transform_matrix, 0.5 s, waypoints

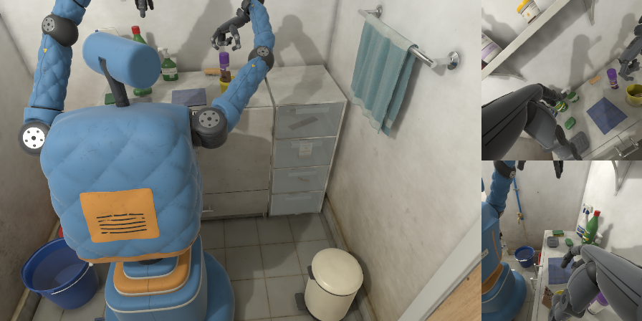R 589 -323 1035, -46 13 -88, 39 92 -7, 33, tips 17 12 110, 27 80 112, 6 44 75, -13 40 66. L 526 -49 1215, -5 0 -100, -100 0 5, 96, tips 17 13 122, 29 -106 123, 6 -107 125, -18 -107 121. Camera -639 -290 1501, 75 -5 -66, -8 -100 -2
right matrix: -0.799 0.388 -0.459 0.589 0.373 0.919 0.129 -0.323 0.472 -0.068 -0.879 1.035; gripper: 0.033; thumb: 0.017 0.012 0.110; index: 0.027 0.080 0.112; middle: 0.006 0.044 0.075; ring: -0.013 0.040 0.066
left matrix: 0.000 -0.999 -0.050 0.526 -1.000 0.000 -0.002 -0.049 0.002 0.050 -0.999 1.215; gripper: 0.096; thumb: 0.017 0.013 0.122; index: 0.029 -0.106 0.123; middle: 0.006 -0.107 0.125; ring: -0.018 -0.107 0.121

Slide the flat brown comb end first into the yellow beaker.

right matrix: -0.799 0.388 -0.460 0.589 0.373 0.919 0.127 -0.322 0.472 -0.070 -0.879 1.037; index: 0.027 0.080 0.111; ring: -0.013 0.040 0.067
